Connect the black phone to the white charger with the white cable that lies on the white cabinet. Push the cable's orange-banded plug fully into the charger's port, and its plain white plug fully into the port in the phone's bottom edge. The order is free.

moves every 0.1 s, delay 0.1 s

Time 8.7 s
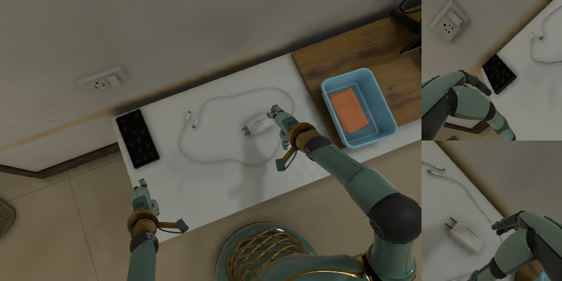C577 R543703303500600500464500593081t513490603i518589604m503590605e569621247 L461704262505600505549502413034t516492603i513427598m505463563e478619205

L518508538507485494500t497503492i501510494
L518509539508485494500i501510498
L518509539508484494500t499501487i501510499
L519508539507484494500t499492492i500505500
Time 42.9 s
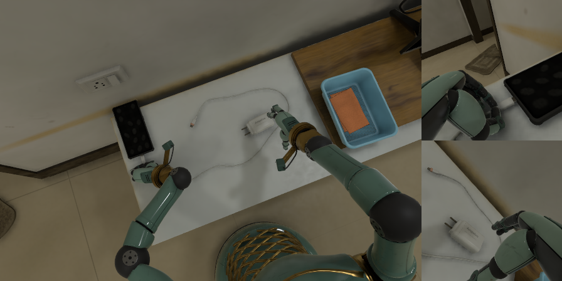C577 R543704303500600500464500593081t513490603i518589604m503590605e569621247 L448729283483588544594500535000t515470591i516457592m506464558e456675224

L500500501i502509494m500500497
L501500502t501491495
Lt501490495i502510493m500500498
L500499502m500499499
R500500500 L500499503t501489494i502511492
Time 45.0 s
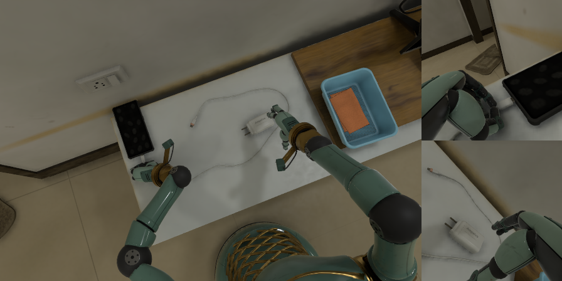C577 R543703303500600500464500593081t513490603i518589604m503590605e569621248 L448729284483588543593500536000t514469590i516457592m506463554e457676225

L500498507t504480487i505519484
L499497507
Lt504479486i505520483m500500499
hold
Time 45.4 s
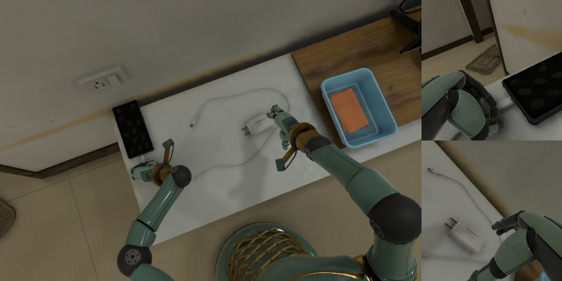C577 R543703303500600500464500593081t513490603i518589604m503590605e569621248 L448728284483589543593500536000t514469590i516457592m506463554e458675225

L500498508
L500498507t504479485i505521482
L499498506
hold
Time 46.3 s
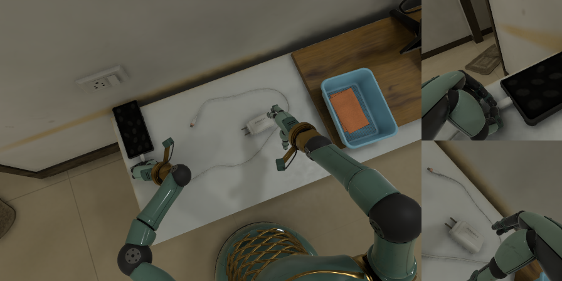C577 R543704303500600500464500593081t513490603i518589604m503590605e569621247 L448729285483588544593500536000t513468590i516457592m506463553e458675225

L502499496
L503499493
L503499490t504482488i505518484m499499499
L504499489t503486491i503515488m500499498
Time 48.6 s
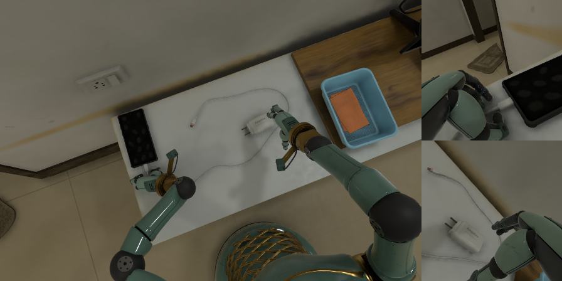C577 R543704303500600500464500593081t513490603i518589604m503590605e569621247 L451727277483588544593500536011t515478590i514443591m505464562e454673220

L515481511499509500500
L521486519498514500500e507496510
L522492522498516501500e509499512
L523496523498517501500e509499511
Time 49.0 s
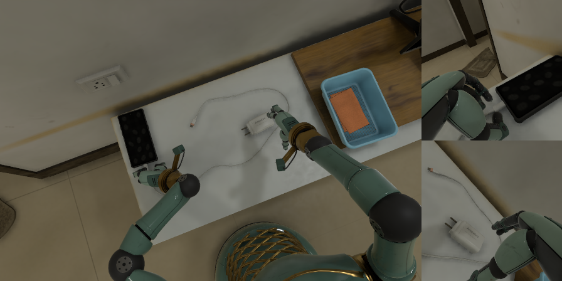C577 R543704303500600500464500593081t513490603i518589604m503590605e569621247 L458720283490589544598500521011t515478590i514443591m505464562e456671224

L524496524498517500500
L524496524498517500500
L523497523498517500500
L523497523498517500500
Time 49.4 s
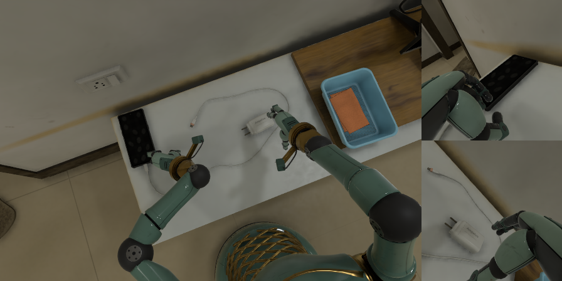C577 R543704303500600500464500593081t513490603i518589604m503590605e569621247 L468718294501591542600501495011t515478590i514443591m505464562e461669230

L523496523499517500500
L523496523499517500500
L523496523498517500500
L523499522499515500500
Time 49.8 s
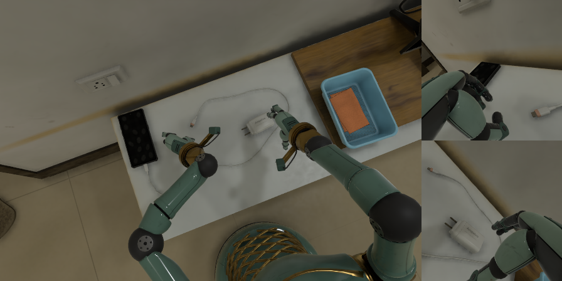C577 R543704303500600500464500593081t513490603i518589604m503590605e569621247 L479717304511592537595501469011t515478590i514443591m505464562e467668235

L522503520499512499500
L519507516500507499500
L514508509501503500500
L508506504
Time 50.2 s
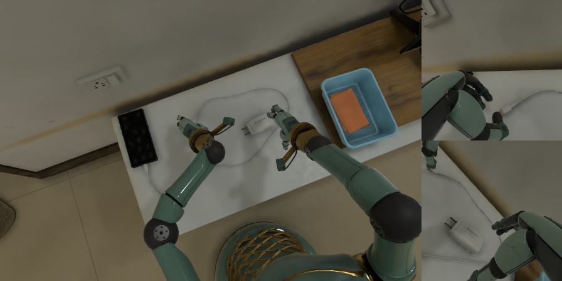C577 R543704303500600500464500593081t513490603i518589604m503590605e569621247 L488719313517593534589500455011t515478590i514443591m505464562e475670239

L503502501500500500500
hold
hold
L500500499
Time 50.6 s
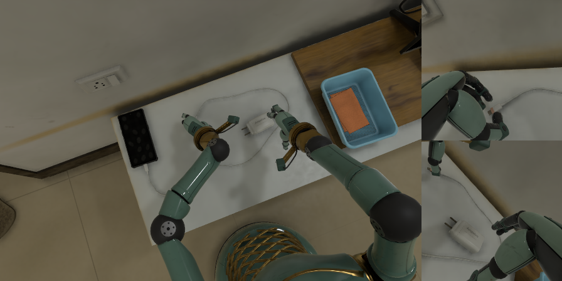C577 R543704303500600500464500593081t513490603i518589604m503590605e569621247 L489720313517593533589500455011t515478590i514443591m505464562e476670240

hold
hold
L499500499
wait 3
L494506501498500501500
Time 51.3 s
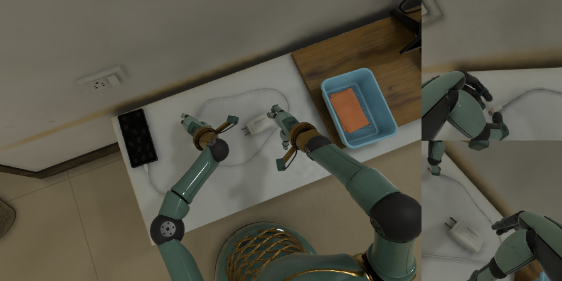C577 R543704303500600500464500593081t513490603i518589604m503590605e569621247 L489720314517593533589500455011t515478590i514443591m505464562e475670240

L488512503496500502500
L488513503495500503500
L490512502496500502500
L494510500498500501500
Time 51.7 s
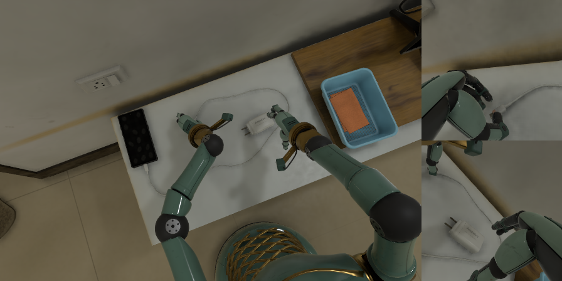C577 R543704303500600500464500593081t513490603i518589604m503590605e569621247 L484726315514595527589500455011t515478590i514443591m505464562e478673241

L497509499499500501500
L499508499
L500506499
L500503499
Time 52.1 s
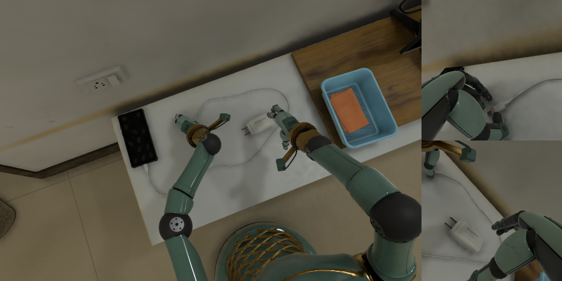C577 R543704303500600500464500593081t513490603i518589604m503590605e569621247 L483729315513596526589500455011t515478590i515443591m505464562e479675241

hold
Li500500501
Lt500496501i500503501
Li500504501
Li500505500
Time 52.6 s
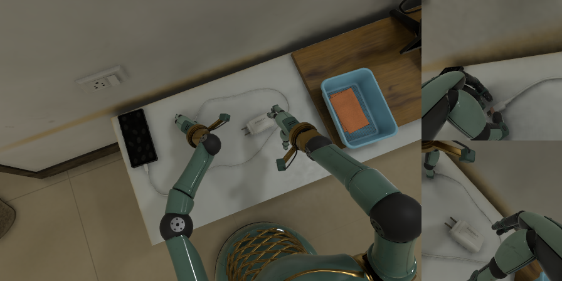C577 R543704303500600500464500593081t513490603i518589604m503590605e569621247 L483729315513596526589500455008t515476590i515445591m505464562e479675241

Lt500497500i501505500
Li501505500
Li501505500
Lt499498500i500505500
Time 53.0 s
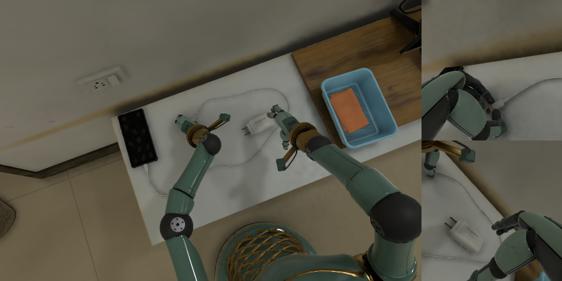C577 R543704303500600500464500593081t513490603i518589604m503590605e569621247 L483729315513596526589500455003t515473590i516451592m505464562e480675241

Lt500502500i499500500
Lt500499499i500502499m500500499
Lt500495498i501505497m500500497
Lt500493497i501506496
Li501506497m500500497
Lt500492497i501507497m500500497
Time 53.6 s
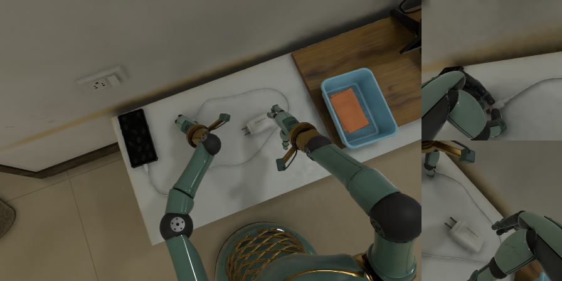C577 R543704303500600500464500593081t513490603i518589604m503590605e569621247 L483729315513596526589500455002t515473589i516453591m505464559e480675241

hold
Lm500500497
Li501508496
Rt500504501i500496501m500496500 L501501498
R499500500499500500500t500512501i500488501m500488500 L502496498m500500498
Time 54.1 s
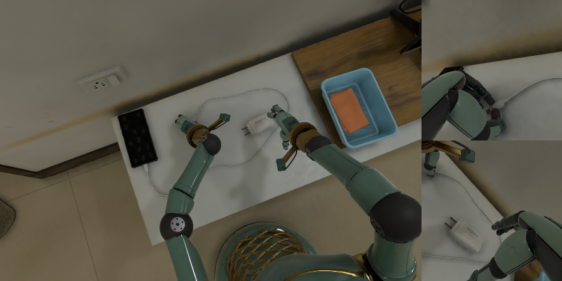C577 R543704303500600500464500593081t513490603i518589604m503590605e569621247 L483729315513596526589500455001t515472590i515453591m505464556e479675241

R498499500497500501500t500511501i500488501m500488500 L502491497
R496499500495501502500t500513500i500488500m500488500 L503488496501501501500t500493497i501506497m500500498
R495499500494501502500t500511500i500490500m500488500 L506489495502503503500t500496498i501504498m500499498e495498498
R494499501492501501500t500512500i500489500m500488500 L510491493503506506500t500497499i501503499m500499499e494499497
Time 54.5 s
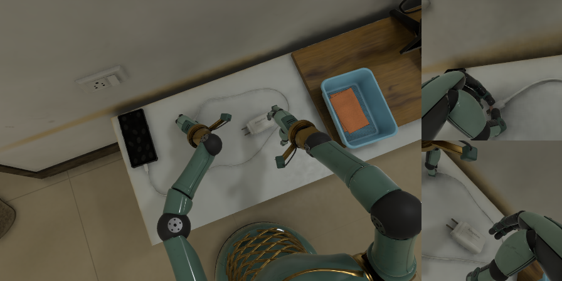C577 R542704304498600494465505594060t513503605i518575606m503576605e570622249 L484725314512596527588502453001t515472590i515453591m505463554e477673240

R493499501491502502500t500513500i500489500m500488500 L515492491505508508500
R492499501491502502500t500512500i500489500m500488500 L517491490506510510500
R492499501491501502500t500510500m500490500 L518491489506511511500t500496498i500504497
R493499501490501503500t500503500i500494500m500495500 L518492488506512511500t500495498i500505497
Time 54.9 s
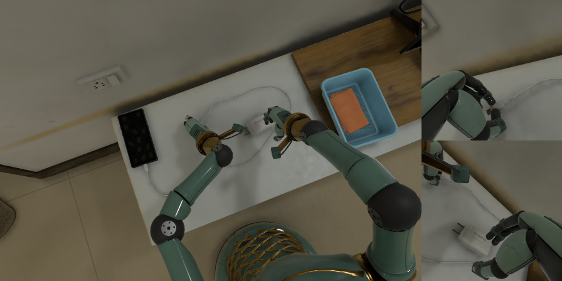C577 R538703304496598480467517593032t513517605i518561606m503561605e569624252 L491721311503594533580517443002t515473590i516453592m505463553e475670239

R493500501490502503500t500503500i500496500m500497500 L517492488506512510500t501494498i501506497
R493500501491502502500t500503499i500496499m500498499 L517492489507511510500t500493497i501507496
R493499501491502502500t501511497i500492498m500495499 L518493489508511510500t501492497
R492499501491501503500t500503499i500497499m500499499 L517494489509510509500i502508495
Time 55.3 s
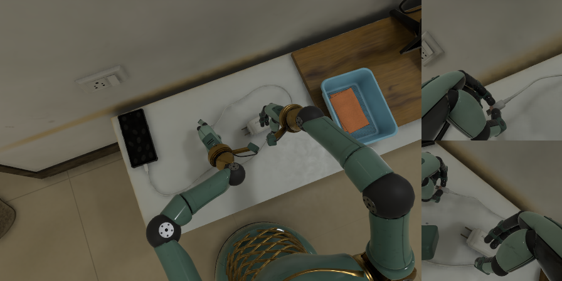C577 R535703304492594466469530590022t513522604i518556605m504557605e569628257 L498718306495590544565536433002t515472590i515453592m505463553e474668239

R492500501491501503500t501507498i500495499m500498499 L516496490511509508500t501491496i502509495
R493500501490502502500t499496502i500504501m500502501 L516497490512509507500
R493500501490502502500 L515497489513509506500t500494497i500506497m500499499
R493500501491501502500 L515497489513509506500t500496498i500504498e503511501
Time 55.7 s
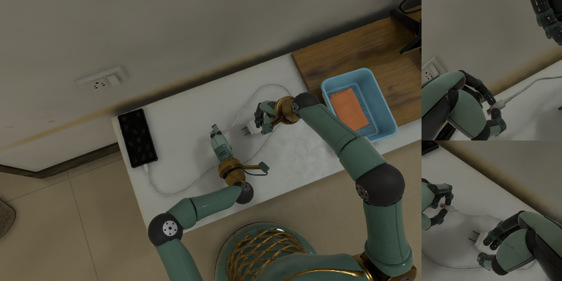C577 R531702305487587452469543585016t513526604i518553605m503555605e569633262 L505715302492580559549555432002t515472590i517453592m505463553e475669239

R493500501492501502500t500498500 L516497490512509507500t500495498i500505498
R493500501492502502500 L515497490513509507500t500494498i501506497
R494500500493502502500 L514498490513509506500t500495498i501505497
R496500499495501502500 L513498491511509505500t501496498m500501501
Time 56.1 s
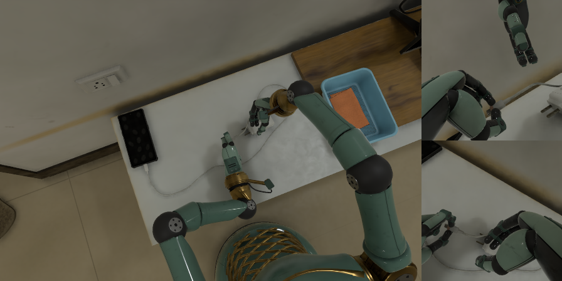C577 R528702305484579441470553579021t513523604i518556605m503556605e568639266 L512714298494566575533572439002t515472590i515453592m505462552e478673240

R497500499496500501500 L511498492509507505500i501504498
R498500499497500501500 L508498494507505504500t500496498
R499500499498501501500 L505499497504503502500m500500501
hold
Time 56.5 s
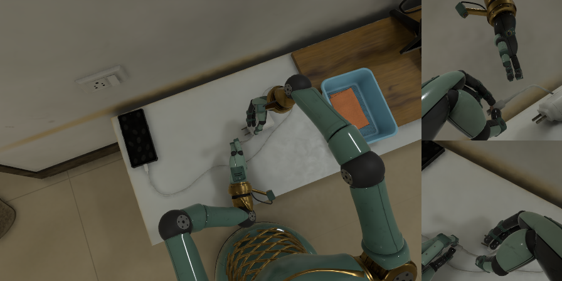C577 R527702305482575437469557576021t513523604i518556605m503556605e568641268 L517712296498555583523581446002t515472590i516453592m505463553e480674241

R500500499
L500500499
hold
hold
L500499499501500500500
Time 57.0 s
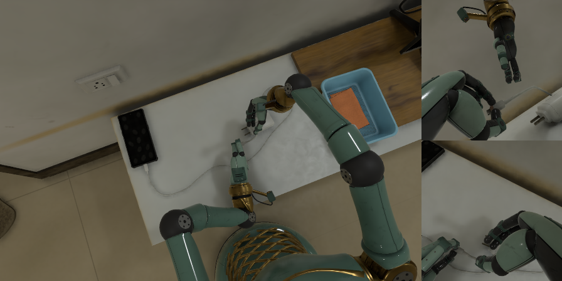C577 R526702305481575436470557576021t513523604i518556605m503556605e568642268 L517712296498555583522582447002t515472590i516453592m505462554e480674241

hold
R501499498
hold
R500500498
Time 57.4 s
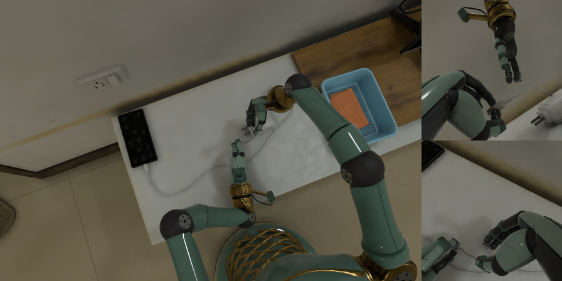C577 R527702305481575436470557576021t513523604i518556605m503556605e568641268 L517712296498554584522582447002t515472590i516453592m505462554e480674241

hold
hold
R496506493498499500500
R490512489495498500500
R488514487494498500500
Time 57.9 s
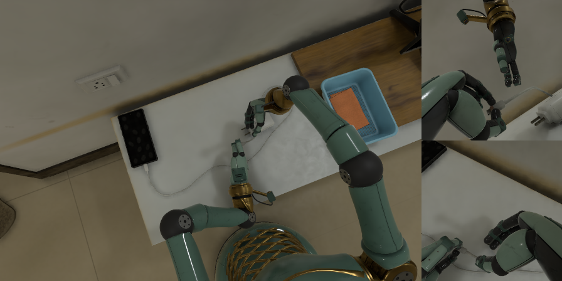C577 R524705303483572433468560573021t513523604i518556605m503556605e566643269 L517712296498554584522582447002t515472590i516453592m505462554e480674241

R489514487495499500500
R492510489497499500500
R495506492498500501500
R497504494499500501500
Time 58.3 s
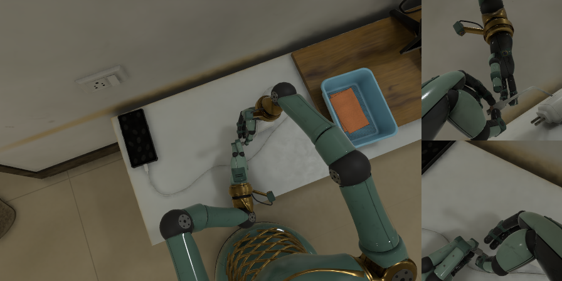C577 R520709298483568429467564569021t513523604i518556605m503556605e564646269 L517712296498554584522582447002t515472590i516453592m505462554e480674241

R498504494
R498504494
R498503494
hold
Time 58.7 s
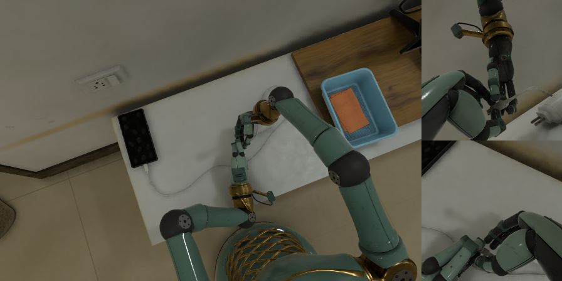C577 R519711296483568429467564569021t513523604i518556605m503556605e563646268 L517712296498554584522582447002t515472590i516453592m505462554e480674241

hold
R500500498
hold
Rt500504500i500496500m500495500
Rt500505500i500495500
R500499499m500494500
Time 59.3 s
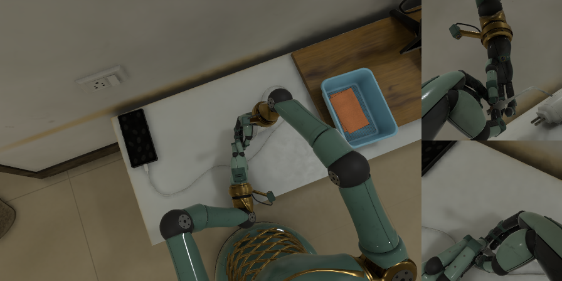C577 R519711296483568429467564569016t513525604i518553605m503553606e563646268 L517712296498554584522582447002t515472590i516453592m505462554e480674241

Rt500504500i500495500m500494500
R500500499t500504500i500495500m500494500
Rt500504500i500495500m500494500
Rt500504500i500495500m500494499
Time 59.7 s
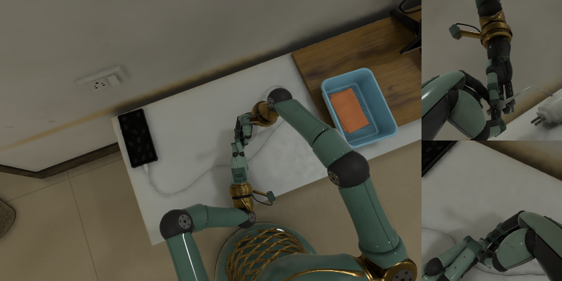C577 R519711296483568429467564569006t513529604i518548605m503547606e563646268 L517712296498554584522582447002t515472590i516453592m505462554e480674241

Rt500504500i500494500m500499499
Rt500504499i500497499m500498499
Rt501511496i499493497m500496498
Rt502518493i499489494m500493497
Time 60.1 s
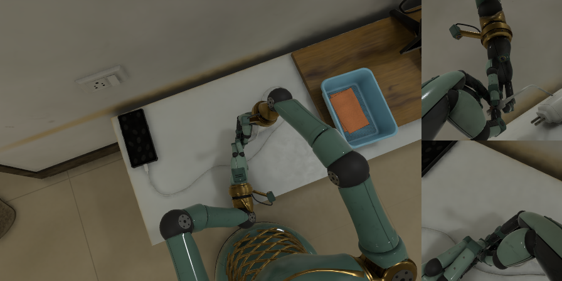C577 R519711296483568429467564569003t512530605i518545606m503546606e563646268 L517712296498554584522582447002t515472590i516453592m505462554e480674241

Rt502519492i499489494m501492496
Rt503521492i499487494m501491497 Lt501496499
hold
Rt502520492i499486494m500491496
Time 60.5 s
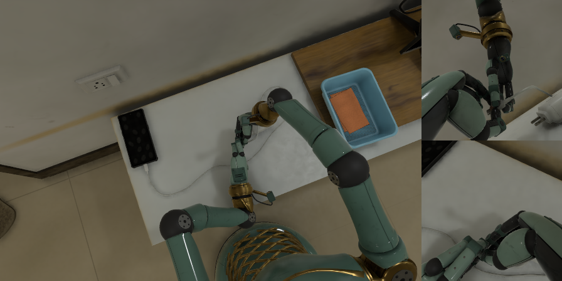C577 R519711296483568429467564569001t513532604i517546606m504545606e563646268 L517712296498554584522582447002t515472590i516453592m505462554e480674241

hold
hold
hold
Lt500498500i500502499
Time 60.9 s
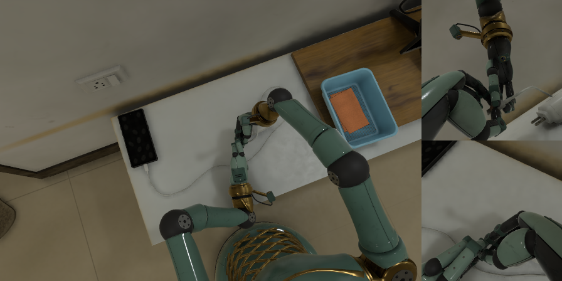C577 R519711296483568429467564569001t513531604i520545606m503545606e563646268 L517712296498554584522582447002t515472590i516453592m505462554e480674241

Lt500500499i500501500
Lt500502500i500498500
Lt500503500i500497500
Lt500504501i500496500
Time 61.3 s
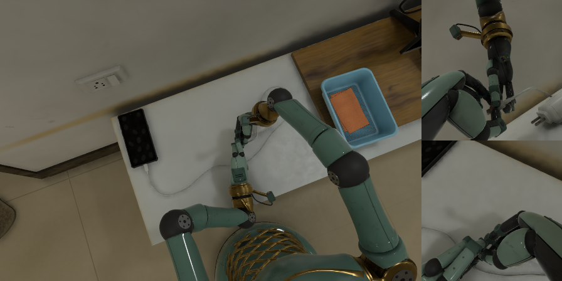C577 R519711296483568429467564569001t513531604i520545606m503545606e563646268 L517712296498554584522582447004t515474590i516451592m505462554e480674241

Lt500503500i500497500
Lt500501500
Lt500499500
L499500498i499498499m500501503
L497499497m500501506
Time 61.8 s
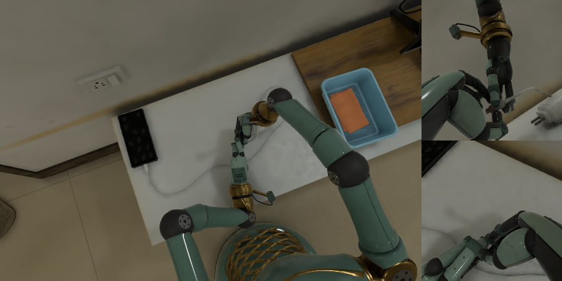C577 R519711296483568429467564569001t513531604i520545606m503545606e563646268 L517712296498554584522582447008t515476590i516448592m505462554e480674241

L495498495m500501506
L493496492m500500505
L494495489m500500503
L495493487
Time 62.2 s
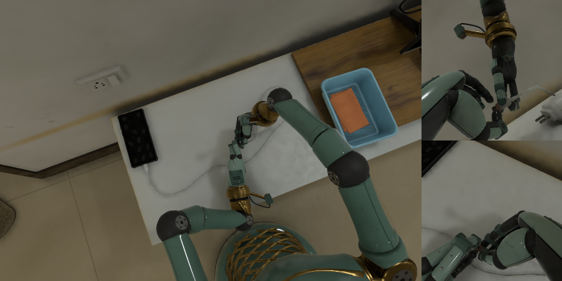C577 R519711296483568429467564569001t513531604i520545606m503545606e563646268 L514711293498554584522582447007t515475591i515446592m505464560e477673240

L497494489i500501500
L499497494m500500501
hold
hold
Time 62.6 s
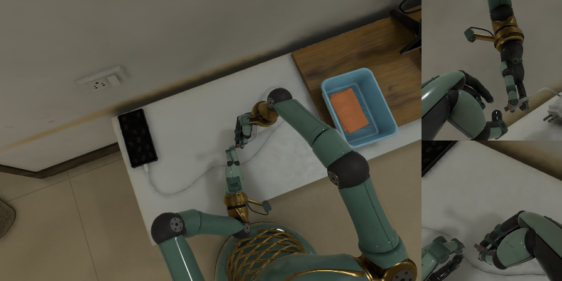C577 R519711296483568429467564569001t513531604i520545606m503545606e563646268 L513709289498554584522582447007t515475591i515447592m505464562e476672240

R506499506503498501500
R513498514507496502500t503520492i497486493m501491495
R519498523511494504500
R524497529513493505500
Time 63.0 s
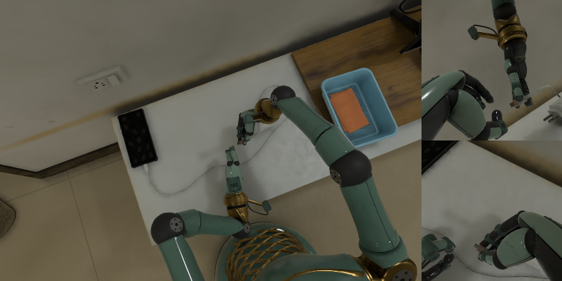C577 R522711301484573433462558572001t513531605i520544605m503545606e567646270 L513709289498554584522582447007t515475591i515447592m505464562e476672240

R527498530514493505500 L503499500
R528499528516494505500 L507499501
R529502523517497506500 L511498503
R531505517516500506500 L514497504
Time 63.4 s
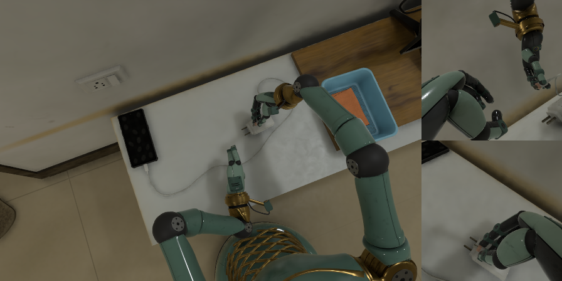C577 R534710315483585450451537579001t513530605i521543605m503545606e578645273 L515709290498555584522582447007t515475591i515447592m505464562e478672241

R531505514516501506500 L516497504
R529505513516501506500i495486493 L517497504
R524507510513501505500 L516497504
R517508506510501504500 L514497503
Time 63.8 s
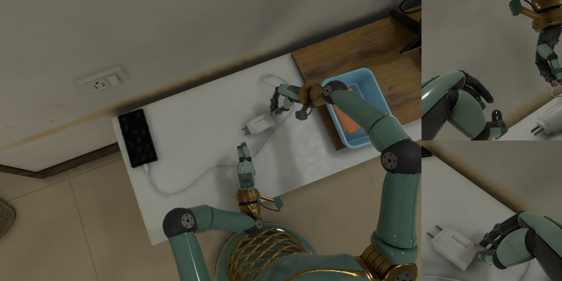C577 R547713322474592471450512586001t513530605i520543605m503545606e593643273 L523708292498555584522582447007t515475591i515447592m505464562e484673243

R510510502507502502500t503521492i497487494 L511498502
R504511499504502501500 L509498502
R501512497502501501500 L506498501
R500511496502501501500 L504499500
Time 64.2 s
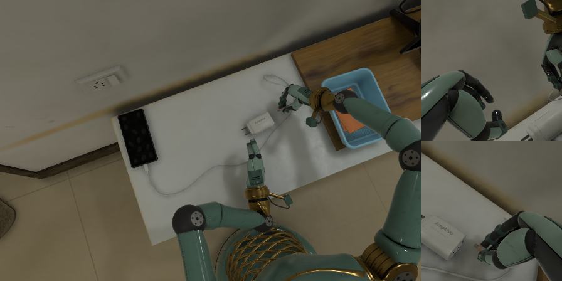C577 R551718324470593480451503587001t513531605i519544605m503544606e599647274 L528707294498554584522582447007t515475591i515447592m505464562e487673244

R499511495
R499509496501502500500
R500506497
hold
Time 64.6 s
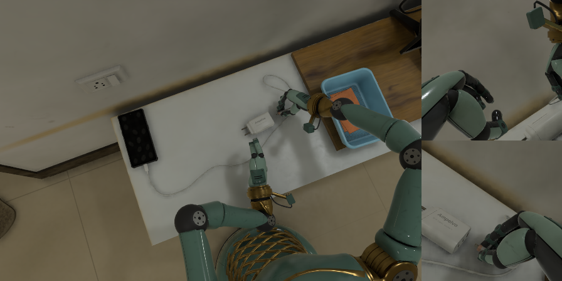C577 R551723323469594483453501588001t514531605i519544605m503544606e600649274 L528707294498554584522582447007t515475591i515447592m505464562e487673244

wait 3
R499499499
hold
R499499500
hold
